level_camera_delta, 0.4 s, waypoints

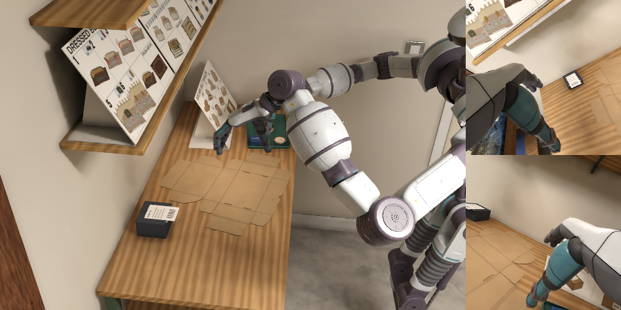R 87 1146 1879, -42 89 -18, -91 -42 2, 119, tips 21 -14 152, 30 130 154, 6 130 154. L 29 839 1256, 0 100 0, 100 0 -6, 119, tips 22 14 152, 30 -130 154, 6 -130 154. Base. Camera 2149, 0 57 82, 100 0 0

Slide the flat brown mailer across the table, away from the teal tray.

R501514498501506491492t500507501i500492501m500492500 L486558526499504499492t500493501i500507501m500508500 B500500500
